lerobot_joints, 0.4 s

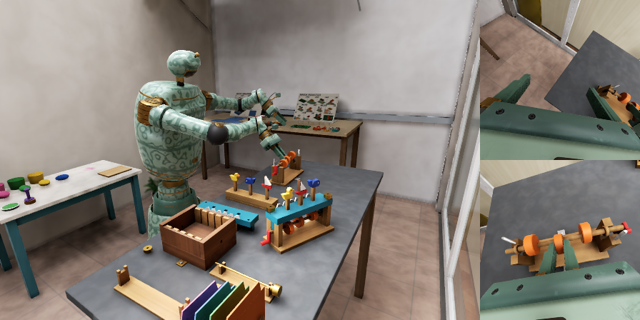R joints 85 -1 -86 77 63 -111 -53, 630 32 103, 69 -17 -71, -24 -97 -1, 15. L joints 74 65 -52 124 78 -101 -87, 572 327 220, 70 11 -71, 17 -99 2, 110. Torso joints 233. Base. Camera 881 -1224 503, -34 89 -31, 94 34 -4
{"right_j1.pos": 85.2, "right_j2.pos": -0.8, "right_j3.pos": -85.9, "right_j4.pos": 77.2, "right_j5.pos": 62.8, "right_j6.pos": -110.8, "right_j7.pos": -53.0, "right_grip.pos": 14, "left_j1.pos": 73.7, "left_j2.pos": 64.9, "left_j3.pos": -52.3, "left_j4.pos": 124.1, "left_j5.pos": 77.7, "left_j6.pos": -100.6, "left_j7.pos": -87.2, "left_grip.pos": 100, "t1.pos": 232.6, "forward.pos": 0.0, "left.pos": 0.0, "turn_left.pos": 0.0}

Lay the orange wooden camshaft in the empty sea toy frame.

{"right_j1.pos": 84.3, "right_j2.pos": -0.9, "right_j3.pos": -86.7, "right_j4.pos": 76.4, "right_j5.pos": 61.5, "right_j6.pos": -109.3, "right_j7.pos": -53.3, "right_grip.pos": 0, "left_j1.pos": 73.7, "left_j2.pos": 64.9, "left_j3.pos": -52.3, "left_j4.pos": 124.1, "left_j5.pos": 77.7, "left_j6.pos": -100.6, "left_j7.pos": -87.2, "left_grip.pos": 100, "t1.pos": 232.6, "forward.pos": -0.1, "left.pos": -0.2, "turn_left.pos": 0.0}
